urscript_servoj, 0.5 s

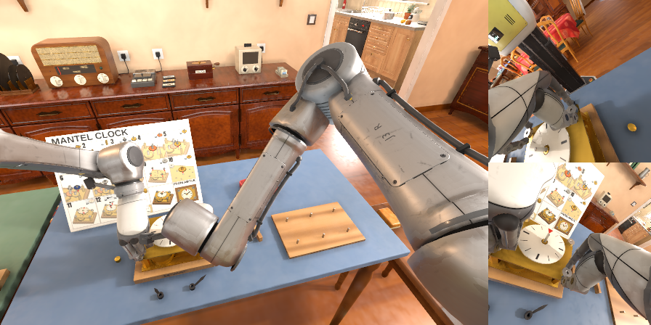R joints 99 31 -118 128 43 -79 146, 533 -15 99, 3 1 -100, 97 -23 3, 9, tips 16 32 134, 17 66 135, 7 49 67, -11 47 60. L joints 97 37 -127 76 -31 78 30, 539 131 99, -3 -1 -100, 100 5 -3, 8, tips 16 -33 134, 18 -67 136, 7 -48 68, -11 -47 60. Torso joints 727. Base. Camera 140 -24 639, 76 -23 -61, -28 -96 0
servoj([1.7252, 0.5431, -2.0537, 2.2415, 0.7471, -1.3796, 2.5539]) # right
rq_move(233) # right
set_thumb([0.016, 0.032, 0.134]) # right
set_index([0.017, 0.066, 0.135]) # right
set_middle([0.007, 0.049, 0.067]) # right
set_ring([-0.011, 0.047, 0.060]) # right
servoj([1.6972, 0.6379, -2.2127, 1.3243, -0.5493, 1.3565, 0.5264]) # left
rq_move(235) # left
set_thumb([0.016, -0.033, 0.134]) # left
set_index([0.018, -0.067, 0.136]) # left
set_middle([0.007, -0.048, 0.068]) # left
set_ring([-0.011, -0.047, 0.060]) # left
set_torso([0.727])
set_base([0.000, 0.000, 0.0000])

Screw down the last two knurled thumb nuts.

servoj([1.7334, 0.4582, -1.9683, 2.1796, 1.0217, -1.5330, 2.7552]) # right
rq_move(255) # right
set_thumb([0.018, 0.049, 0.129]) # right
set_index([0.019, 0.052, 0.130]) # right
set_middle([0.007, 0.048, 0.068]) # right
set_ring([-0.012, 0.047, 0.060]) # right
servoj([1.7298, 0.5556, -2.2161, 1.2900, -0.6771, 1.4617, 0.3329]) # left
rq_move(255) # left
set_thumb([0.018, -0.050, 0.129]) # left
set_index([0.020, -0.051, 0.130]) # left
set_torso([0.725])
set_base([0.000, 0.000, 0.0001])
